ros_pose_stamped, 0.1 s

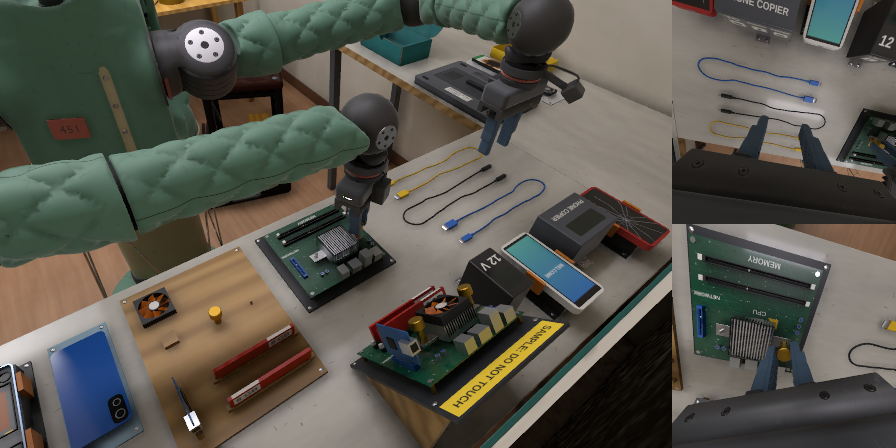R 523 417 61, -1 0 -100, -63 77 0, 18. L 519 690 170, 0 0 -100, 22 -98 0, 44. Camera 975 165 583, -64 29 -71, 39 92 3
right_pose: {position: {x: 0.5227, y: 0.4173, z: 0.0609}, orientation: {x: 0.336, y: -0.942, z: 0.000, w: 0.003}}
right_gripper: {position: 0.0183}
left_pose: {position: {x: 0.5191, y: 0.6898, z: 0.1696}, orientation: {x: 0.994, y: 0.110, z: -0.001, w: 0.002}}
left_gripper: {position: 0.0436}

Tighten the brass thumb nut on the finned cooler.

right_pose: {position: {x: 0.5231, y: 0.4171, z: 0.0612}, orientation: {x: 0.107, y: -0.994, z: -0.001, w: 0.004}}
right_gripper: {position: 0.0105}
left_pose: {position: {x: 0.5192, y: 0.6901, z: 0.1695}, orientation: {x: 0.994, y: 0.110, z: -0.001, w: 0.002}}
